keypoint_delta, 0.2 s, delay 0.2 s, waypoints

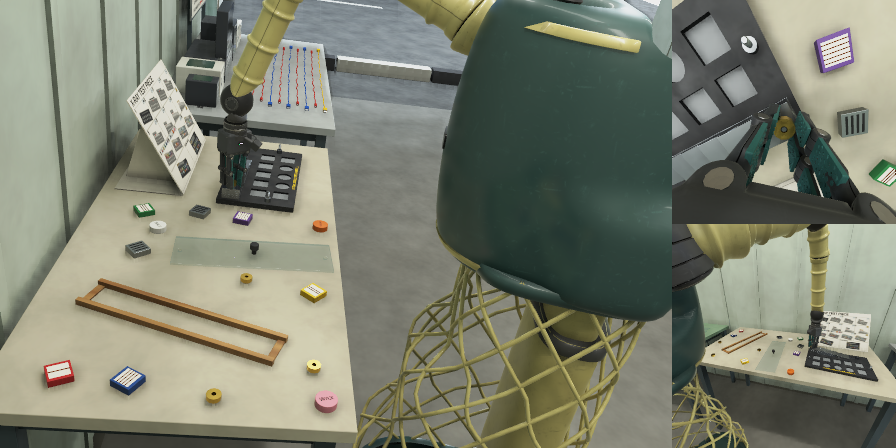R -193 764 1578, 0 100 -1, -71 -1 -71, 23. Base. Camera 835, 6 48 87, 99 -13 0

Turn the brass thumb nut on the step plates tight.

R500500500503500478496500523 B500500500
